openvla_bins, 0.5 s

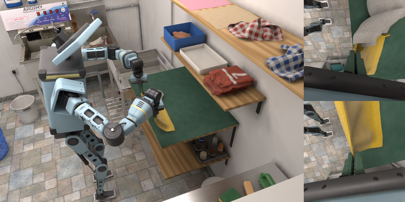R 15 93 1539, 3 60 80, 95 -27 17, 4. L -74 -70 1743, 12 84 53, 99 -12 -4, 3. Base. Camera 2092, -5 -77 -64

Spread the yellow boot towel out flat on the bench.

123 142 115 126 126 130 0 122 142 114 119 128 128 0 128 128 128
